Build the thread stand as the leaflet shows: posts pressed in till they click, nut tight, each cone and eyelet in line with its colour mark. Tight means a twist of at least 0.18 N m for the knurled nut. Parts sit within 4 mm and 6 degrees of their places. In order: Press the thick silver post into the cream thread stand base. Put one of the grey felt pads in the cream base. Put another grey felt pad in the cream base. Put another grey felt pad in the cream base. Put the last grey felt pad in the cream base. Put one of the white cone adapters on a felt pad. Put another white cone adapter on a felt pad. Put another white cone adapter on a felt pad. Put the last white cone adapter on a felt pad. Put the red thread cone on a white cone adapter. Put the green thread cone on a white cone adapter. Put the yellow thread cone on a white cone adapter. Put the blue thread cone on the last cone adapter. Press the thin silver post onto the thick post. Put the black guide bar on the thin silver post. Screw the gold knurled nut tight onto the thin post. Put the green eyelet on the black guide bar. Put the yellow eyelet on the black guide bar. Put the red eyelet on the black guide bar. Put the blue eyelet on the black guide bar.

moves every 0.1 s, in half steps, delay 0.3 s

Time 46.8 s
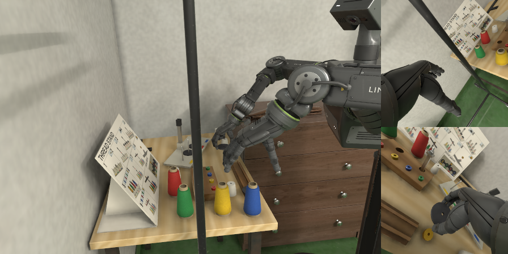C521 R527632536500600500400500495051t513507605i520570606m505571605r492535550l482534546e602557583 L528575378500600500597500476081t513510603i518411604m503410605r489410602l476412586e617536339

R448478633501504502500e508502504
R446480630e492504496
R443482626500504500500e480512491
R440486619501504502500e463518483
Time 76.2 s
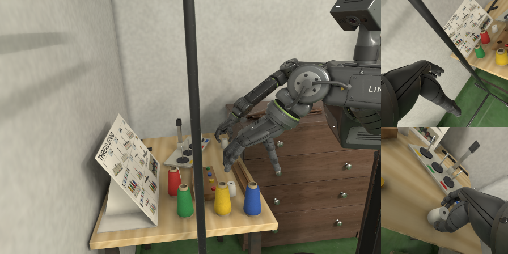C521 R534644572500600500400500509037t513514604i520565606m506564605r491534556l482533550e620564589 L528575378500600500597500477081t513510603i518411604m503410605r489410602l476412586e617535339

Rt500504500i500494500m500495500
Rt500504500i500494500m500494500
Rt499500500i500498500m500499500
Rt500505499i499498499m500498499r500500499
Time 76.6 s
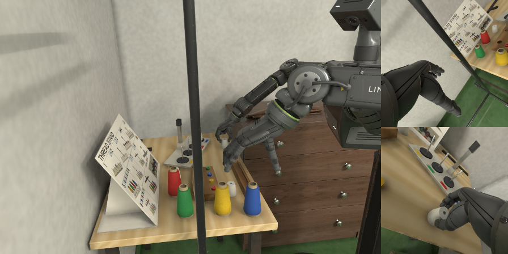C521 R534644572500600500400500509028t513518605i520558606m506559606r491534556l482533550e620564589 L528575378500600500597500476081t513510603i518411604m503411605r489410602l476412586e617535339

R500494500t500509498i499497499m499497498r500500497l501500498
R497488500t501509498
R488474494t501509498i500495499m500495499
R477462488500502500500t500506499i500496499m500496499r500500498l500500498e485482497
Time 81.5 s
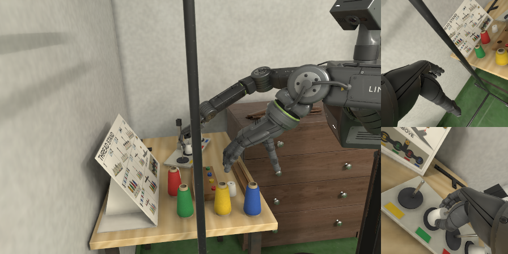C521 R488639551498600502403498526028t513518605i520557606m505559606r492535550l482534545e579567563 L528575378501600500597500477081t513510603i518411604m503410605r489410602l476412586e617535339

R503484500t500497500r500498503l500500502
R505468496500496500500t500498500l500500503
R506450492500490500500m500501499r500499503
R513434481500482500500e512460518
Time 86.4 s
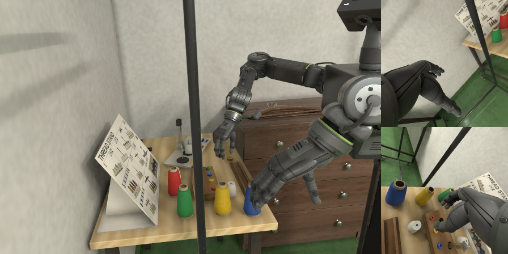C521 R524612468500600500429500430040t512513605i520566606m505565605r492534555l482533550e570549551 L536575348500600500600500490081t513510603i518411604m503410605r489410602l476412586e630535322

R511568501500486500500
R513576503500484500500
R513576503500484500500e492536494
R513568503501484502500e491528492
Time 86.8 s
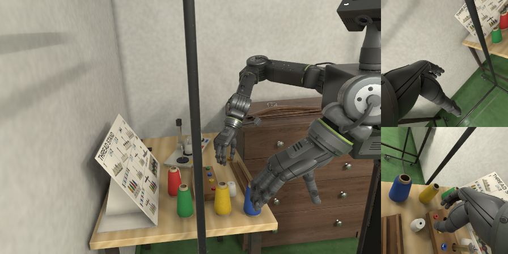C521 R525620468500600500433500425040t512513605i520566606m505565605r492534555l482533550e569554551 L535575348500600500600500490081t513510603i518411604m503410605r489410602l476412586e630535322

R511556501501488502500
R508540501500490500500
R506526501
R504514502
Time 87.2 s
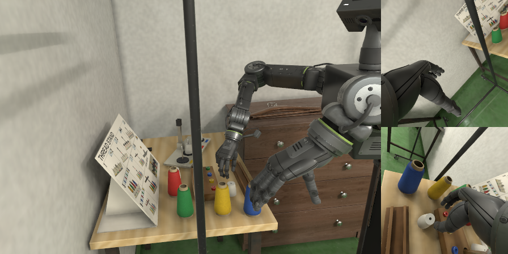C521 R527633468500600500441500420040t512513605i520566606m505565605r492534555l482533550e568559550 L535575348500600500600500490081t513510603i518411604m503410605r489410602l476412586e630535322

hold
hold
hold
hold
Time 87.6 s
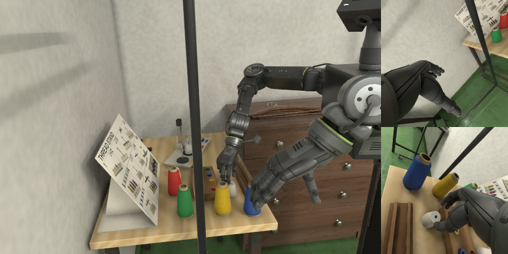C521 R528636468501600500443500418040t512513605i520566606m505565605r492534555l482533550e567561550 L535575348500600500600500490081t513510603i518411604m503410605r489410602l476412586e630535322

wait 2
R504516502
R504532502
R504542502
R501540502
R501526502
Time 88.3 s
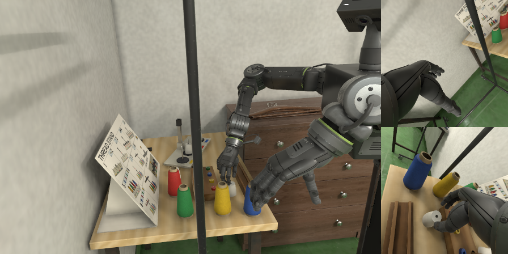C521 R528639468501600500443501418040t512513605i520566606m505565605r492534555l482533550e567563549 L535575348500600500600500490081t513510603i518411604m503411605r489410602l476412586e630535322

hold
hold
hold
hold
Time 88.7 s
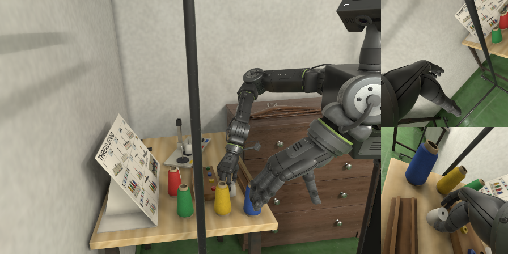C521 R528644468501600500443500418040t512513605i520566606m505565605r492534555l482533550e567566549 L535575348501600500600500490081t513510603i518411604m503410605r489410602l476412586e630535322

Rt500505500i500494500m500495500
hold
Rt500505500i500494500
Rt500505500i500494500m500495500
Rt500504500i500494500
Rt500504500i499493500m500496500
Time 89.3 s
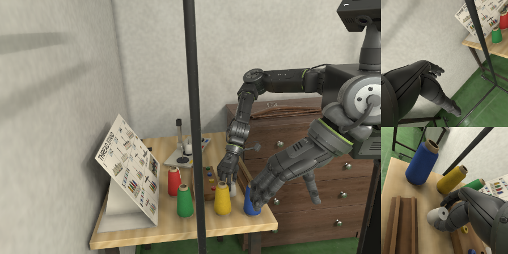C521 R528644468501600500443500418032t513517605i520561606m505561605r492534555l482533550e567566549 L535575348500600500600500490081t513510603i518411604m503411605r489410602l476412586e630535322

Rt500499500i499499499m500495500
Rm500495500
R501494502t501507499i499495499m500499500
R501484504t501510498i500494499r500500498l500500498
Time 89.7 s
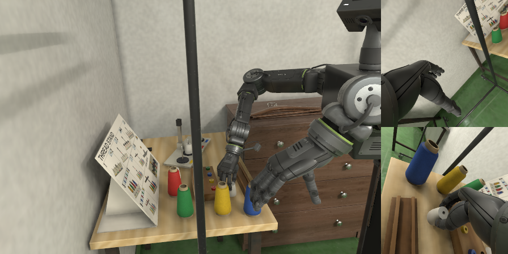C521 R528644468500600500443500418026t512518605i520557606m505557605r492534555l482533550e567566549 L535575348500600500600500490081t513510603i518411604m503411605r489410602l476412586e630535322

R497470513t501509498m500501499
R492456525498502501500t500507499r500500497l500500498
R484446544498506501500t501506499m500499499l500500498
R475440564500510500500t501507499i499494499m500498499r500501498
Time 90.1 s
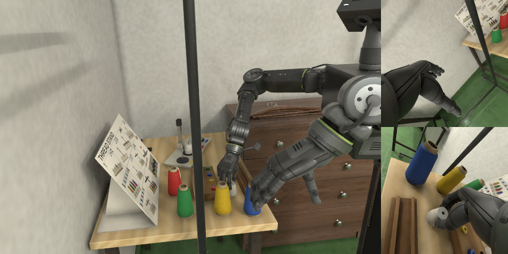C521 R528642468501600500442501418025t512519605i520556606m505557606r492534554l482533549e567565549 L535575348501600500600500490081t513510603i518411604m503410605r489410602l476412586e630535322

R464444586500514500500t502507499l500501499e539450535
R457450602500518500500t502508499r500501498l500501499e544456539 Le497500500
R453458613500520500500t502509498i498493498l500501499
R450464619500520500500r500501498l500501498
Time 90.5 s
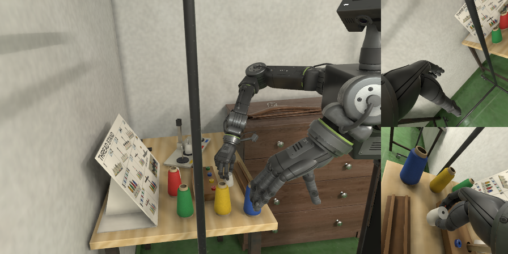C521 R524634476500600500439500420025t512519605i521556606m505556605r492534552l482533547e573557555 L535575348500600500600500490081t513510603i518411604m503410605r489410602l476412586e630536322

R447472621500520500500
R441472621500522500500i499492498r500501498
R434472616503522500500
R428472611503522500500e505500503
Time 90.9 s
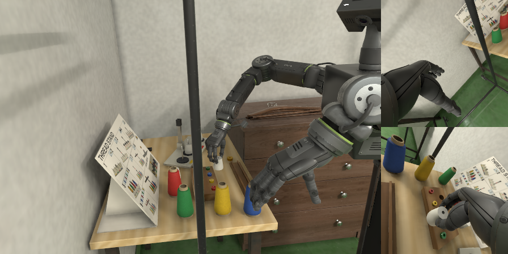C521 R516627495500600499431500428024t512519604i520556606m505556605r492535550l482535545e581554561 L536575348500600500600500490081t513510603i518411604m503410605r489410602l476412586e630535322

R421474603501520502500e489502493
R415476595501520502500e473506483
R409482582501520502500e463510473
R412488569501518502500e451514465
